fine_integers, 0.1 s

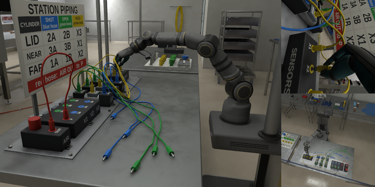R 674 -20 88, 52 -21 -83, 63 75 20, 3, tips 10 28 105, 13 48 106, 6 38 53. Base. Camera 295 1216 357, 19 -93 -31, -98 -20 0
67397,-2001,8788,9378,23727,-86,273,976,2773,10469,1327,4844,10586,556,3767,5279,0,0,0

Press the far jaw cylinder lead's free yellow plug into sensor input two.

67318,-2066,7752,9388,23738,-80,0,1317,3994,10134,1522,3634,10166,554,3774,5280,1,2,0
